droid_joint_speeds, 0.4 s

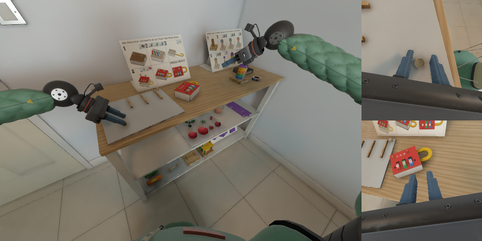R joints 78 68 -59 118 -87 58 3, 751 -283 202, 53 57 -63, 73 -68 0, 20. L joints 97 78 -98 135 -67 48 -33, 555 221 46, 11 -70 -71, -99 -16 1, 34. Torso joints 447. Base. Camera 141 -7 411, 72 -6 -69, -8 -100 0

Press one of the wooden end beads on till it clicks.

[0.01, 0.00, 0.00, 0.00, 0.00, 0.01, 0.00, 0.82, 0.00, 0.00, -0.06, 0.00, -0.03, -0.05, -0.02, 0.69, -0.005, 0.000, 0.000, 0.000]
